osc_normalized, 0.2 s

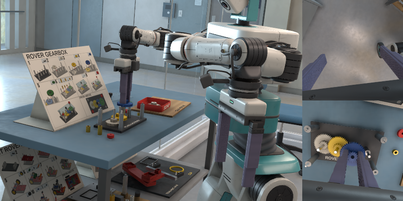R 385 -296 945, 0 0 -100, -64 -77 0, 21. L 314 517 994, 0 0 -100, 0 -100 0, 128. Base. Camera 756 1340 1351, -27 -93 -23, -96 26 8

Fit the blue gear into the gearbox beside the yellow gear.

[-0.002, 0.000, -0.121, 0.000, 0.000, 0.000, 1.00, 0.000, 0.000, 0.000, 0.000, 0.000, 0.000, -1.00, 0.000, 0.000, 0.000]
